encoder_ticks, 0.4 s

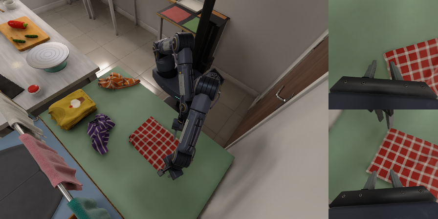R joints -67 67 -18 81 -18 27 45, 428 262 872, 42 22 -88, 47 -89 0, 38. L joints -4 51 -33 72 18 48 -50, 607 332 855, 18 -8 -98, -38 -92 1, 38. Torso joints 496. Base. Camera 773 366 1747, -43 -29 -86, -65 75 7
1289,2813,1846,2967,1839,2350,2555,38,2007,2632,1675,2866,2255,2593,1479,38,496,0,0,2048

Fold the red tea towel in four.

1278,2829,1841,2946,1846,2366,2573,38,2071,2606,1805,2872,2104,2571,1592,38,496,0,0,2048
